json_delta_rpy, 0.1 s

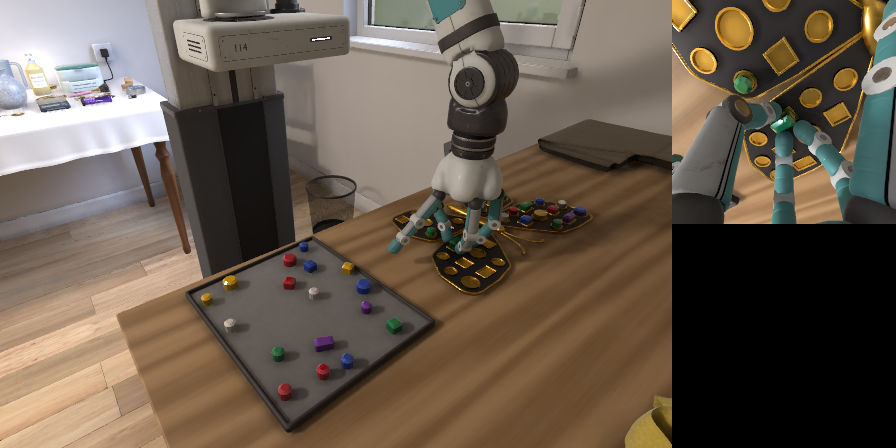R 604 93 22, 0 0 -100, 100 2 0, 19, tips 0 -18 147, 107 -35 135, 11 14 146, -10 14 147, -110 -36 132. Camera 931 -385 385, -70 50 -52, 59 81 -2

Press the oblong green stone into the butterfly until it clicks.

{"arm": {"grip": 0.13, "index": {"index_x": 1.2, "index_y": -0.6, "index_z": -1.2}}}
